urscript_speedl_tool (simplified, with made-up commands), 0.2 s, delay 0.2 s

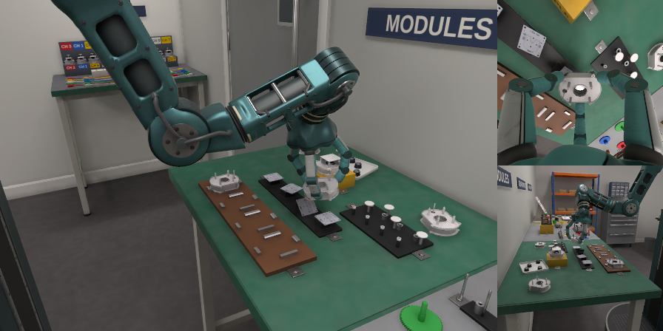R 140 345 665, 23 97 6, 65 -10 -75, 59, tips 0 -38 152, 32 19 152, -33 19 152. Base. Camera 429, -1 42 91, 100 2 0

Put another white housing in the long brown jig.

speedl(in_tool([-0.049, 0.004, -0.030, -0.54, 0.51, -1.40]), a=5)
rq_move(178)
set_thumb([0.000, 0.000, 0.000])
set_index([0.000, 0.000, 0.000])
set_middle([0.001, -0.008, -0.002])
set_base([0.000, 0.000, 0.00])
